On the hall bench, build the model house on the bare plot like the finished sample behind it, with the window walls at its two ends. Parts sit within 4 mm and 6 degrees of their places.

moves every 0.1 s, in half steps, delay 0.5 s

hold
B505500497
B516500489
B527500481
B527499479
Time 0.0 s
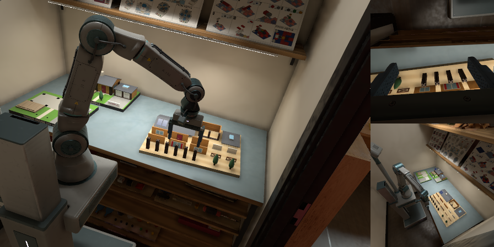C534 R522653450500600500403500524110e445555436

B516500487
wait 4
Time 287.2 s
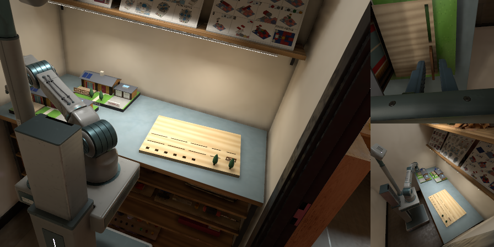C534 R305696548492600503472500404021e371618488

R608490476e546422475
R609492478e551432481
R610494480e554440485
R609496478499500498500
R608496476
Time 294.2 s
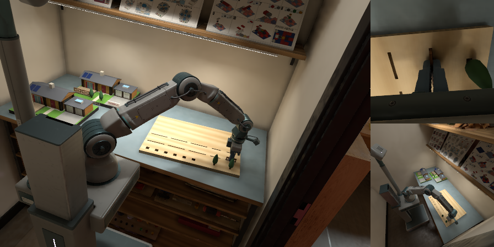C534 R590704489500600501480501402003e517602470

R472468506
R444468512
R418472517
R400476520500502500500e434434512
R396482521501502502500e433438511
R394486522e434444505
R394488522501500502500e434448502
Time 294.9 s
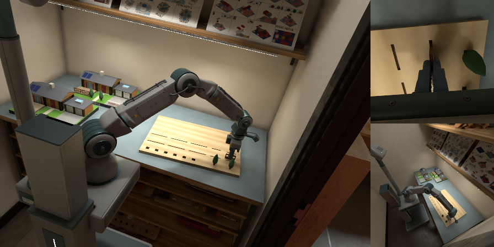C534 R586698490500600501480501402003e511594470

R393488521
R393488521502502499500
R394492522
R394492522
R394492522501500502500
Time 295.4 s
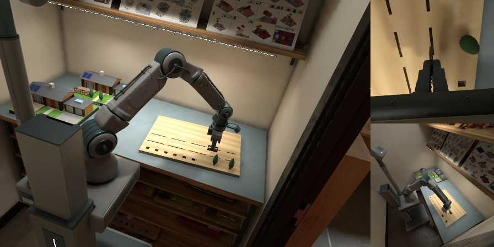C534 R559693496500600502479502402003e494578472

R393492521
R393494521501502502500
R394494522e441478495
R394494522e441480495
R392494524501500502500e444482489
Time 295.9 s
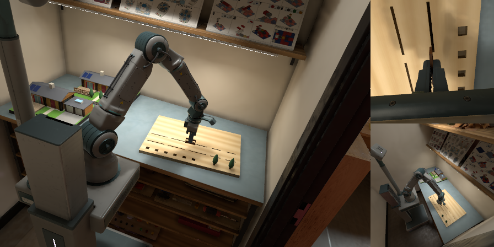C534 R530690502501600503479503402003e477567471

R393496521e449484489
R393496521
R394496522503502500500
R394496522
R393496521
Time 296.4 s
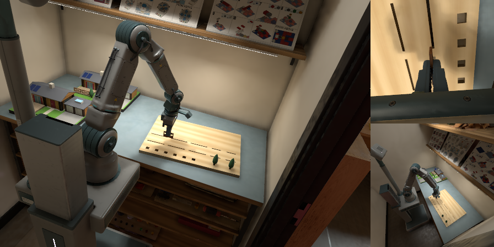C534 R501689508500600504478504403003e461561468

R391498522
R392498524
R392496524501502502500
R393496521
R393498521503500500500
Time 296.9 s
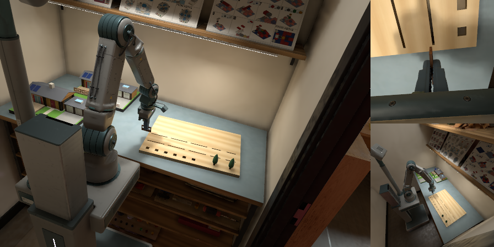C534 R472688514500600506477506403003e448558465

R394500522503500500500
R392498524
R391498522501502502500e449510509
R393500521
R393500521
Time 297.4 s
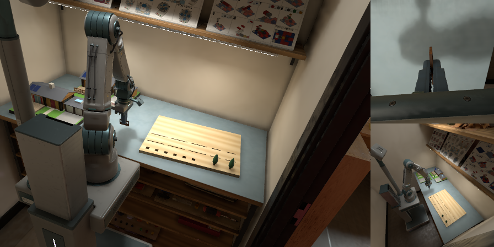C534 R443687519500600506476506403003e437558465

R393500521
R393500521503500500500
R393500521
R393500521
R394500522501502502500
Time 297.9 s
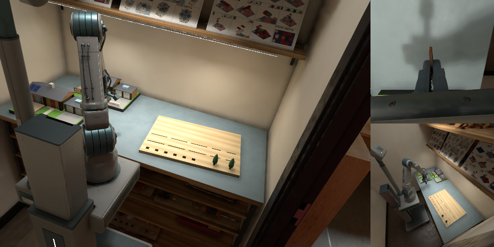C534 R415687526500600507475507403003e424561468

R394502522e440530510
R393502521
R393504521503500500500
R394504522
R393504521
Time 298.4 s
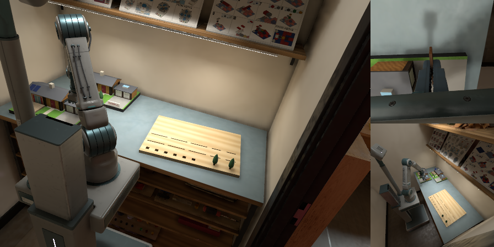C534 R386687531500600509475508404003e410567471

R393506521501502502500
R393508521
R396510521
R400514520503500500500
R407516520e447568510
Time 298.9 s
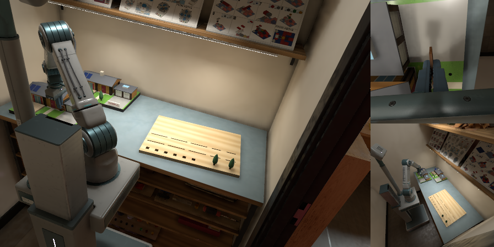C534 R357687537501600510474510404003e394577475

R424520515e454564509
R443524511
R469524506
R488522501
R498514501
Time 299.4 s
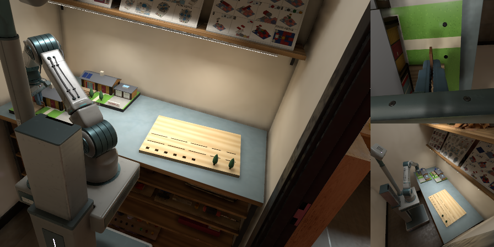C534 R329690543501599511473511404003e379594479

R501508502
hold
hold
hold
R500500497
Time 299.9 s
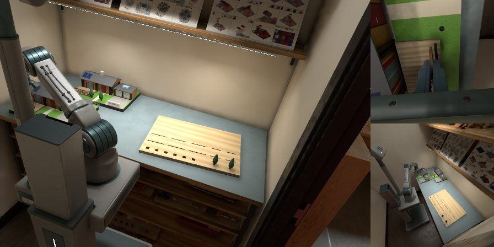C534 R318696545500599511473511404003e374603481

R500502493
R498502491
R498504494
R500506497
R502506499
R502504499
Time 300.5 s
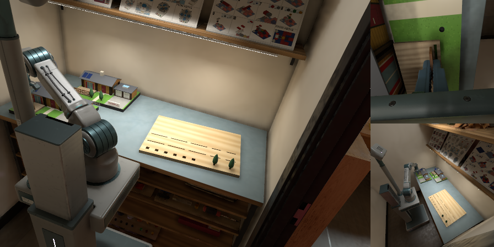C534 R318697545500599511473511404003e374603481

R502502499
R502502496
hold
R502500499497500500500
R501502502491500502500
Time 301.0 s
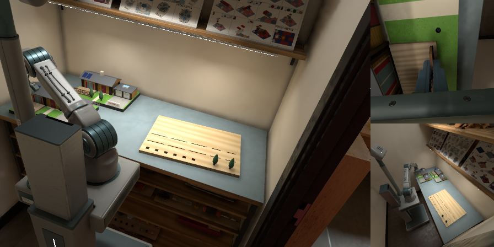C534 R318698544500599511473511404003e373603481

R501504502487500502500
R500504503486500501500
R500506503487500500500
hold
R502504499
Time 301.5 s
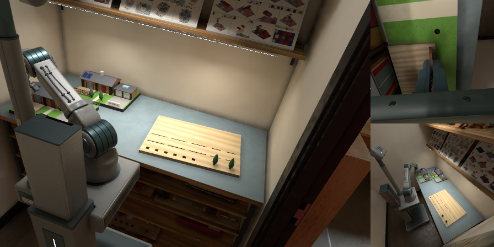C534 R318699543500600509473508404003e374604482

R502504499
hold
hold
hold
R500502500500500500518
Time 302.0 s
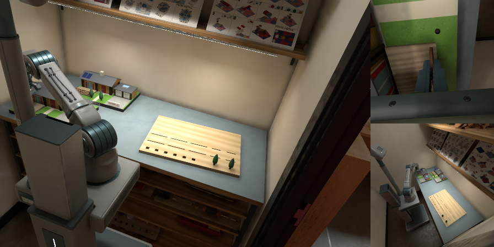C534 R318700544500600500473500404003e375608486

hold
hold
R500498500
hold
hold
hold
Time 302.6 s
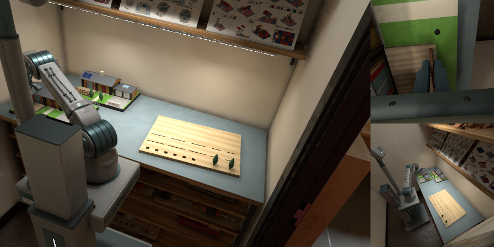C534 R318701544500600500473500404021e375608486

R500486500
R503472500
R513458498500502500500
R530454493500504500500
R558454484500508500500
R584460479500510500500
